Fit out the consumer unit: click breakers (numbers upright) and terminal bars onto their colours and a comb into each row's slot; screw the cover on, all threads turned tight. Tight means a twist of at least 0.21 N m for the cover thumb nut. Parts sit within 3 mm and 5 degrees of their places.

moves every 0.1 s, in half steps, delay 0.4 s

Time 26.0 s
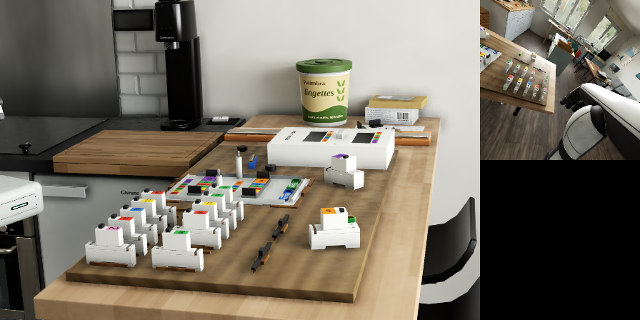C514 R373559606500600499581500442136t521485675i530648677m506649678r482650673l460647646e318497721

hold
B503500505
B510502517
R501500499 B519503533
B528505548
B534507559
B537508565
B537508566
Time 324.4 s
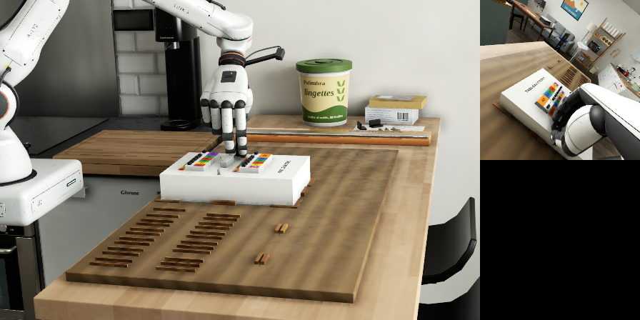C514 R495607709500600500483500402017t521546675i534584678m509584677r486558585l470557577e407501711

R497502500501534501500t506519495i497488496r499502499l500501499
R497502500501530499500
R496500501501518499500t509520494m499486494r500502499
hold
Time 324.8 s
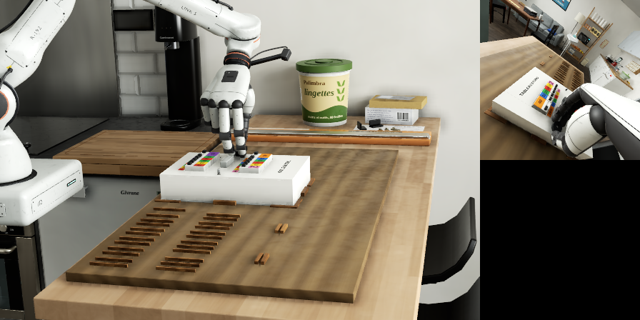C514 R495607709500600499462500407017t518545675i535583678m509585678r486559580l469559573e413505711

hold
R497502503501516499500t511520494i498490496m498486494
R497502503501528499500
R497502503501530501500
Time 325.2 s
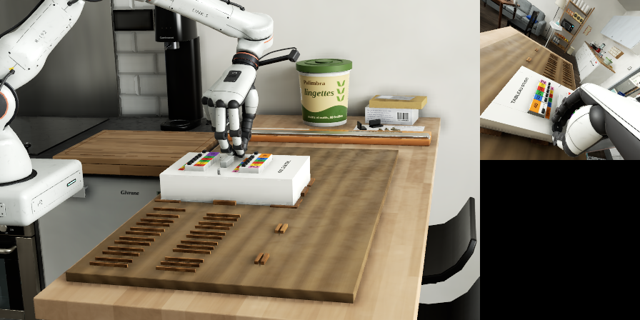C514 R495607709500600499448499415017t516545675i534582678m510586678r486560580l469560572e415508711

R496500504501530501500
R497500503501530499500
R496500501501528499500
hold
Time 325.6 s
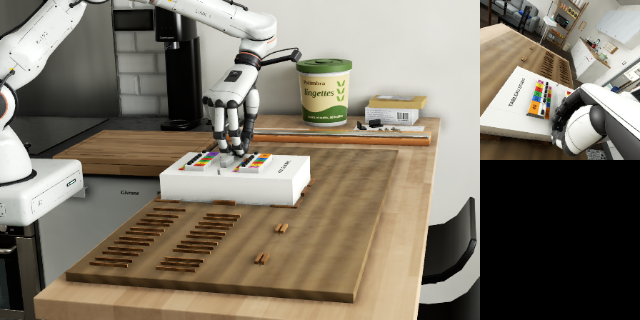C514 R495607708501600499440500420016t520546675i534580677m509586678r486561579l469560572e417509711

R496500501501508499500
Rt510519494i497492497m500485494
hold
Rt508514496i498494498m500489495
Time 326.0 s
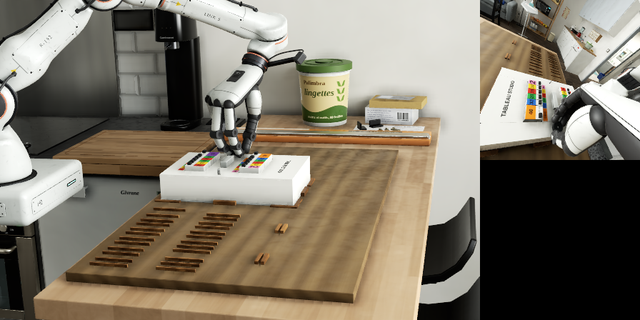C514 R495607709500600499426499433015t519547675i535580677m508586678r486561579l469560572e421513710

R497500503t502505499i499498499m499496499
Rt500499500i501500500m499500500
Ri500501500m499501500
Rt500498500i500501500m500502500
Rt500498500i499502500m500502500
Rt500497500i500503499m500503500
Rt500499500m500503500
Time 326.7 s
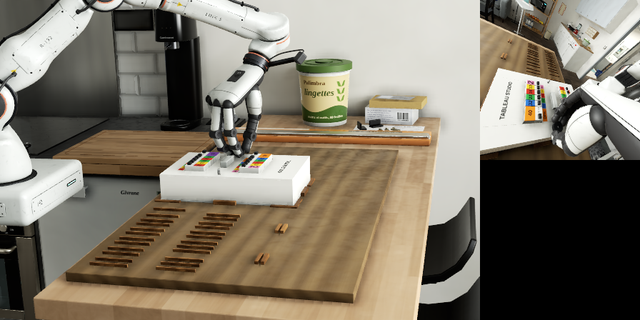C514 R495607709500600499424500435018t519545675i535582677m508587678r486561579l469560572e421513710

Rt500501500m500503500
Ri499500500
R496494498t501499500i499504500m500506501r500499502l500499502
R497470503500496500500t502497501i499508501m501506501
R498448513500488500500t502496501i498509501m501503501r500497509l501497507
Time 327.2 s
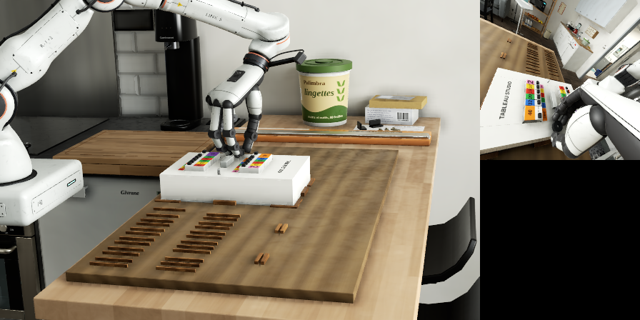C514 R495607709500600500423500436024t519543675i535586677m508590677r486561579l469560572e422513710

R497460541500468500500i499505501m501499500r500498506l502496506
R498490566500448500500i500501500l501498507
R498510581499438501500i500499500r500500503l501499505
R496516582500436500500l500501504
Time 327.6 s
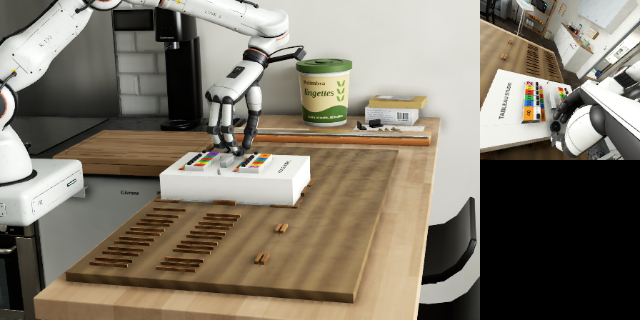C514 R495603710500600500425500434031t520542676i534592677m509595678r486560581l468559574e421513710

R498518581500436500500i500499500r500500503l501500503
R498520581501436499500r500500503
R498520581501436499500r500500503
R496518582501434499500r500500503
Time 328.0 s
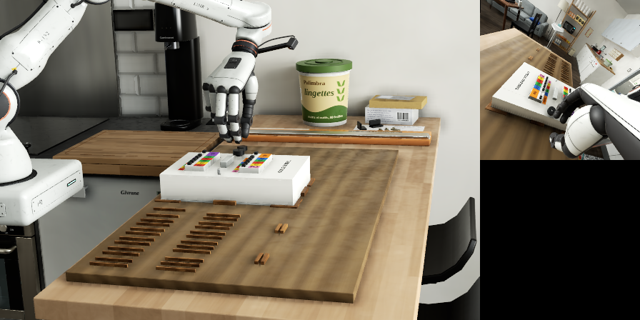C514 R495602725499600499456499410033t521540676i534594678m509594678r486558589l470555582e415509716

R496518582501436499500r500499502
R496518582501436499500
R498518581501436499500
R496518579501436499500
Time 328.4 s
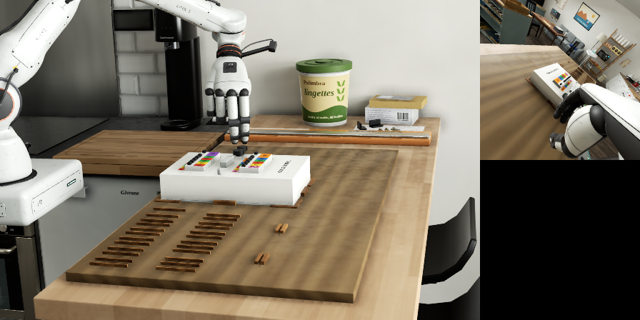C514 R495607742499600499504499400033t521540676i534594678m509594678r486558592l470555584e408507724

R495518580504436499500
R496518579504436499500
R497516568503444500500
R497514557503456500500
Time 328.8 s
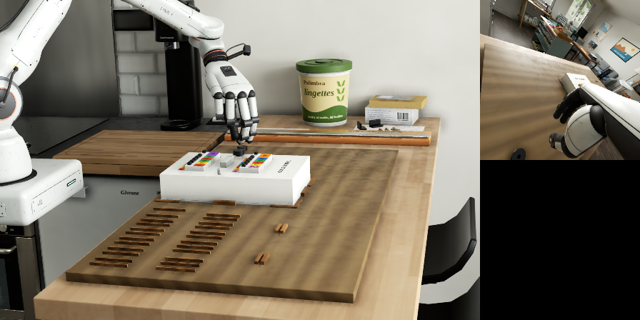C514 R495611760499600498550499414033t521540676i534594678m509594678r486557594l470555584e402504728

R499506531503474497500
hold
hold
hold
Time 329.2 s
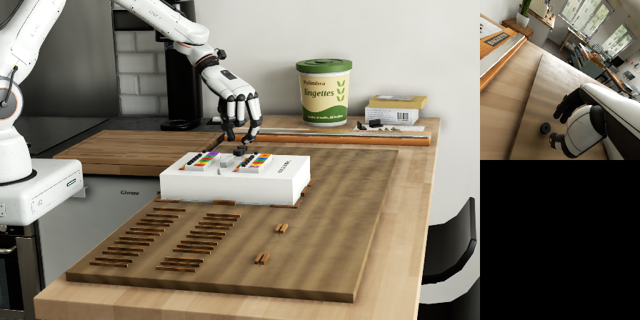C514 R495616778499600498585500447033t521540676i534594678m509594678r486557594l470555584e398503730

R501512499
R506526500
R504532499
R500526497
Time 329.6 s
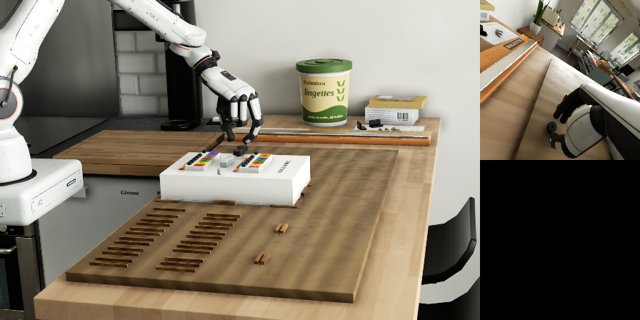C514 R495616779500600499587499451033t521540676i534594678m509594678r486557594l470555584e397502730

R497514497
R497506497
Rt501499501
Rt501501501i500498500m500497500
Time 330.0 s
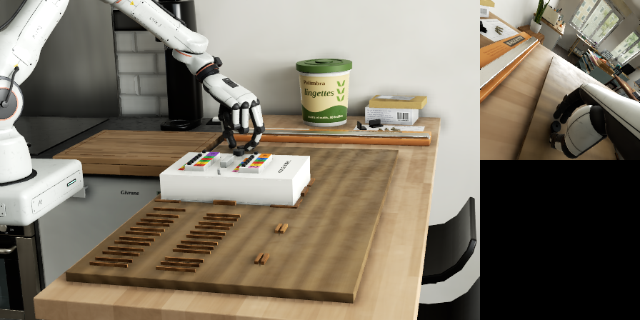C514 R496622779500600499587499450033t521540676i534594678m509594678r486557594l470555584e399504732

Rt501503501i500495500m500494500
Rt501504500
Rt501505500i500495500m500494500
Rt501506500i500495500m500494500
Ri500495500m500494500
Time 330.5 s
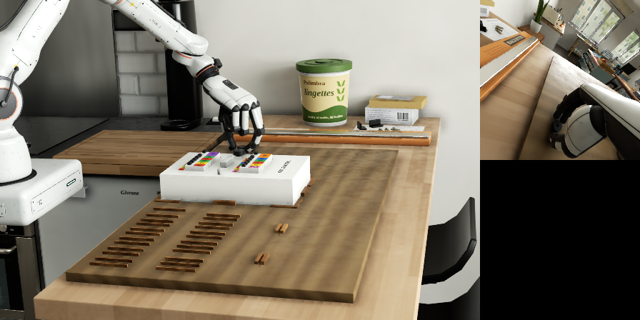C514 R496622779500600500587500450032t520540676i534593678m509593678r486557594l470555584e400505732

Rt501508499i500495500m500494499
Rt501504499i500499500m500499499
Rt502510497i499498499m499497498r500500499l500500499
Rt502516496i499496498m499495498r500500496l500500497
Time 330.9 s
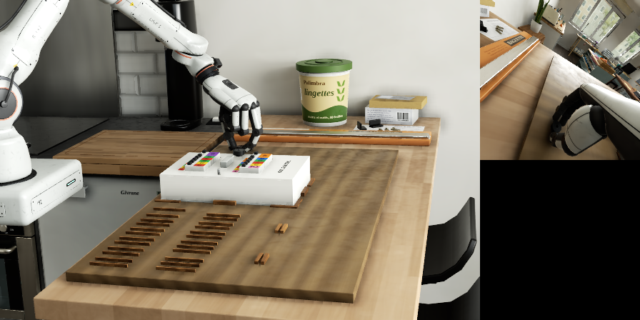C514 R496622779500600500587500451023t520542677i534587678m509586678r486557594l470555584e399505732

Rt503520494i499493497m499493497l501500496
Rt502519495i499494498r500500496l501501496
Rr500500496l501501496
Rr500500496
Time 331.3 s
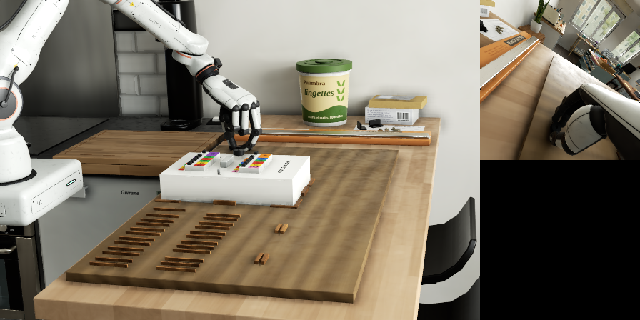C514 R496622780500600500587500451020t520543677i534584678m509583678r486557593l470555584e399505732

Rr500501496l500501497
R502502493m500496498r500501496l500501497
R501480483499494499500
R497456464499484499500i498493498m500495498r499501496l500501497
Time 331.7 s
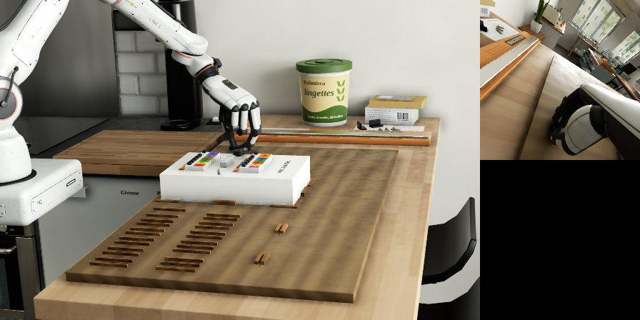C514 R496622780500600500587500451017t520544677i534584677m508581677r486557588l470556579e399505732

R492448429500466500500
R485460395500450500500
R484470382501444501500r500502498l500501498
R484474390501446501500
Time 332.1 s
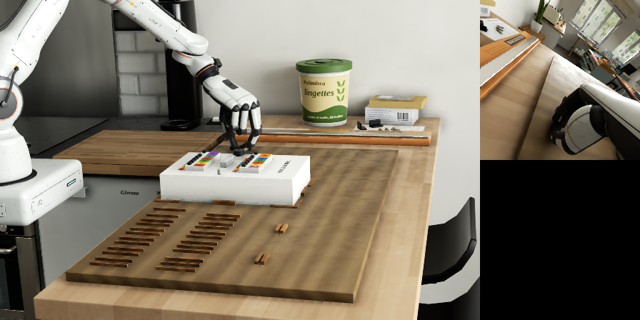C514 R496619777500600500589500454017t521546677i534585678m508582677r486557583l470558575e397501728

R490478415500458500500
R493484444500474500500t501515496i499491497r499502499
R495490462500482500500
R495490462500484500500
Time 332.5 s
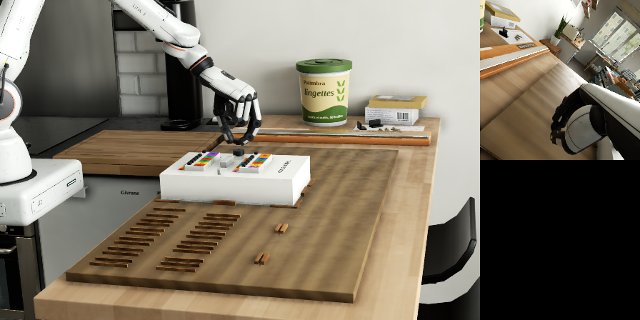C514 R494612759500600500599500484017t521546677i533586678m508583678r486558581l469559573e388491712

R493490460500484500500
R495490462500484500500
R495490462499484501500
R495490462500482503500
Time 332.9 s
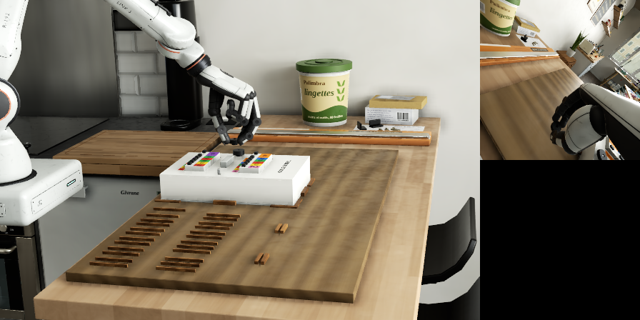C514 R492609744500600500599500511017t520546677i534585678m508583678r485561579l469559572e380487702

R495490462501482501500
R496490463500484500500
R495490464500484500500
R495492464500482500500
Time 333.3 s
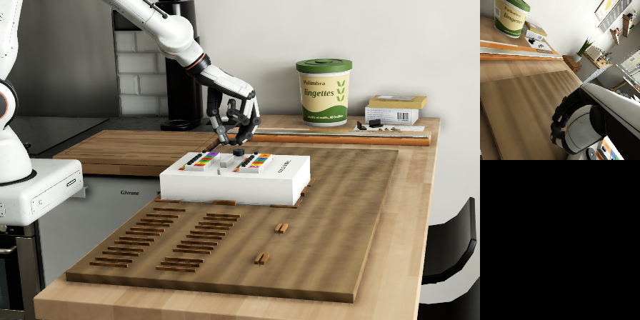C514 R491607736500600499598500521017t520546677i534585678m508583678r485561579l469559572e378486699

R495492464500482500500
R493490463500482500500
R494488452500478503500
R491486440500472503500
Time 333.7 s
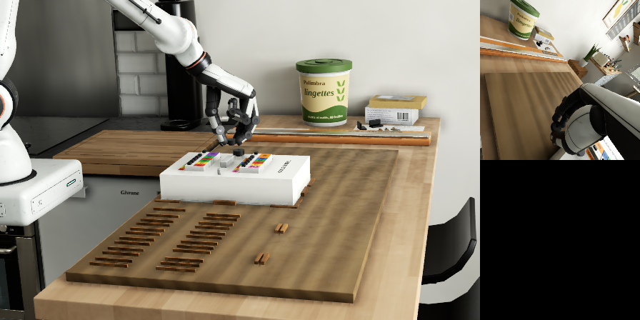C514 R490605729500600500594500534017t520546677i534585678m508583678r485561579l469559572e376485696

R492484432500468500500
R491482425500462500500
R489480407500454503500
R487476388500446503500
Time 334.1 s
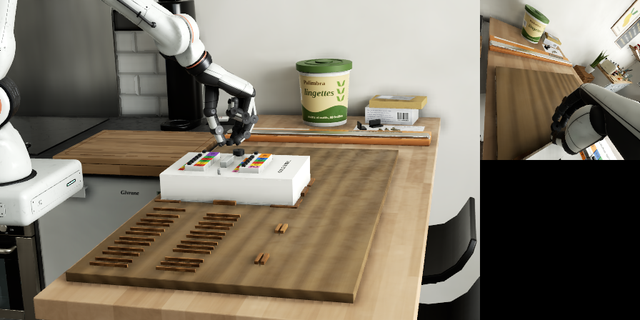C514 R489603719499600500587501550017t520546677i534585678m508583678r485561579l469559572e376485693

R484474379500442503500
R484478376500440506500
R486492378500440506500
R487512390498448504500
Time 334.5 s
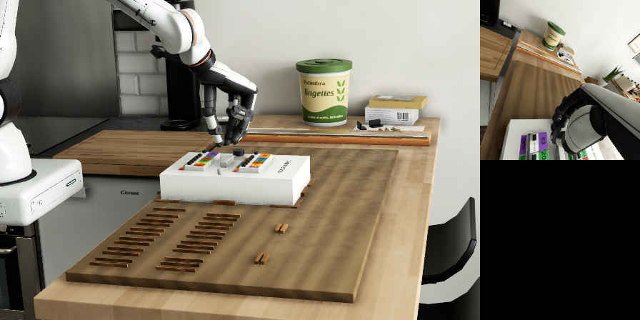C514 R487598701501600500566500575017t520546677i534585678m508583678r485561579l469559572e381486687

R489538429497466506500
R493550471497486506500
R496534493
R496510498497498503500
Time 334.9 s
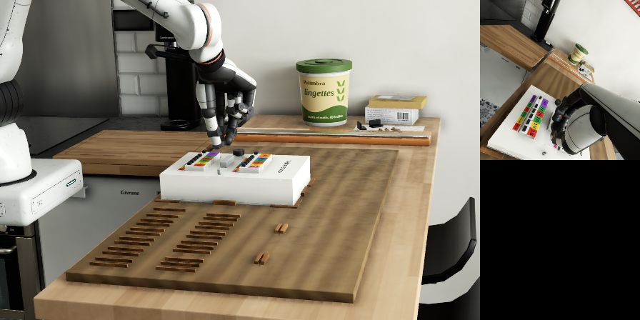C514 R485594678502600501532499595017t520546677i534585678m508583678r485561579l469559572e390490679

hold
hold
hold
hold
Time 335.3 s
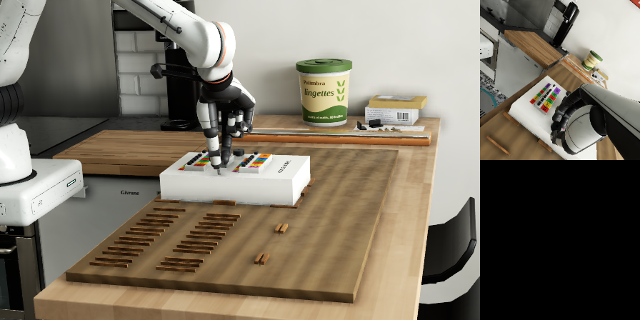C514 R484602668500600500517500599017t520546677i534585678m508583678r485561579l469559572e398495673

R500500500501500501500
R501500501503500503500i498491497
R501502501
R500504503
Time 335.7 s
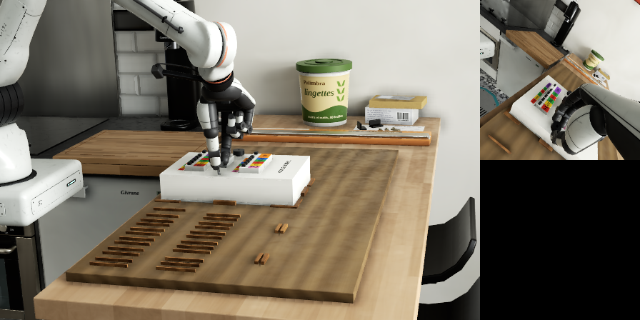C514 R484602668499600500516500599017t520546677i534585678m508583678r485561579l469559572e399496673

R500506503
R500506503
R500504503
R500504503
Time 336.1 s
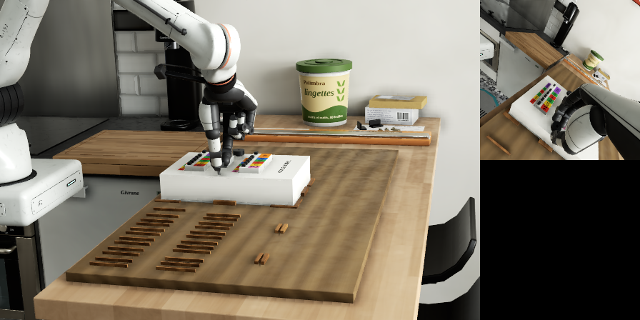C514 R484603669498600501516500599017t520546677i534585678m508583678r485561579l469559572e400496673

R497504500
R497504497
R497502497
hold
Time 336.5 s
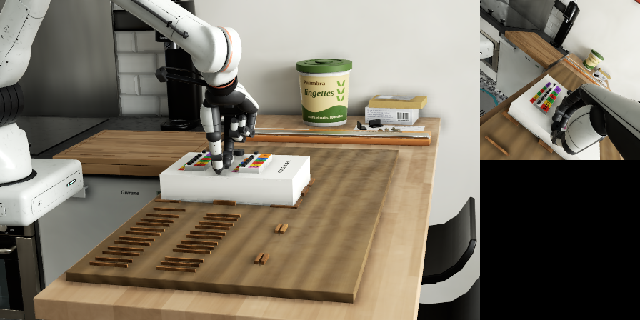C514 R485605669498600501516500599017t520546677i534585678m508583678r485561579l469559572e401497673

hold
R497500500499532499500
R496502498496564496500
R496500498496584496500
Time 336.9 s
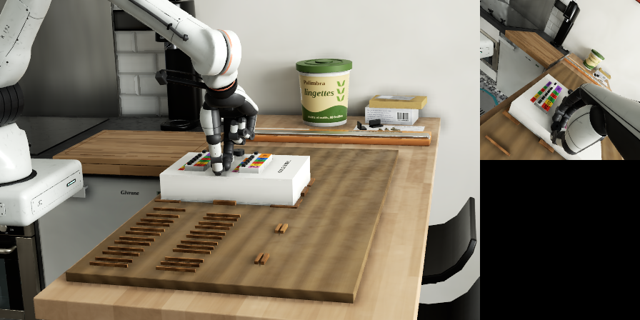C514 R485606669498600501516499599017t520546677i534585678m508583678r485561579l469559572e401497672

R497500497497596497500
R497500497499594496500
R496500498497584497500
R496500498497572497500
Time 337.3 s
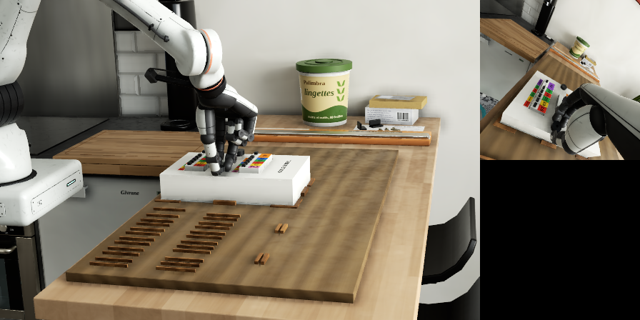C514 R485606669498600500555501584016t520546677i534585678m508582677r485561579l469559572e391491676

R499500499497560497500i497490497m500495498
R499500499496550498500
R499500499497542500500
R499500499499536499500
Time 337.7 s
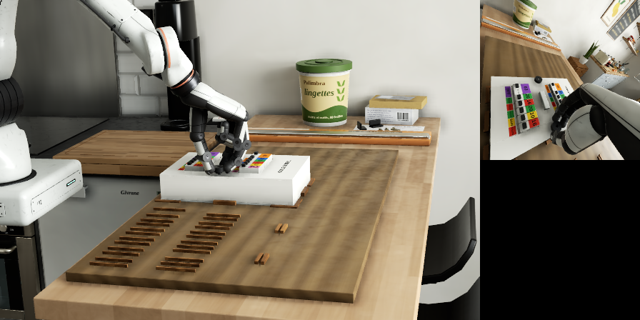C514 R484606669499600501595500533016t520546677i534585678m508582677r485561579l469559572e376485684

R497500497499530499500
R499500499497526500500
R499500499497524500500
R499500499500522500500
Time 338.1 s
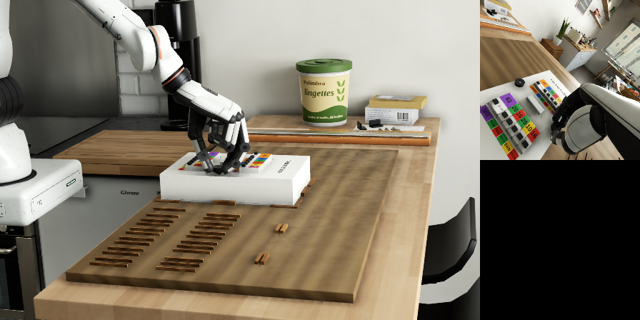C514 R484606669499600501600501502017t520546677i533585678m509582677r485561579l469559572e371484687

R499500499500522500500
R497500497500522500500
R497500497500520500500
R499502499499524501500
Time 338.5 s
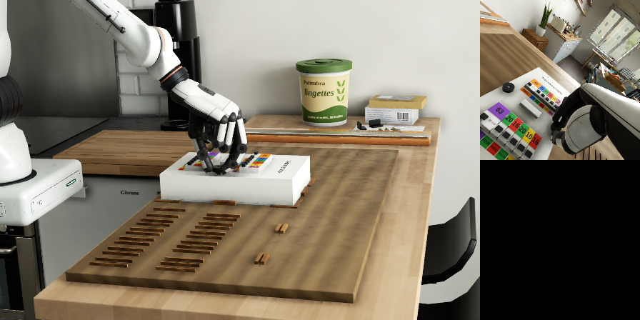C514 R484606669500600501598500480017t520545677i533585678m509582677r485561579l469559572e368484689

R499502499499528501500
R497500497500530500500
R497500497500534500500
R499502499499542501500
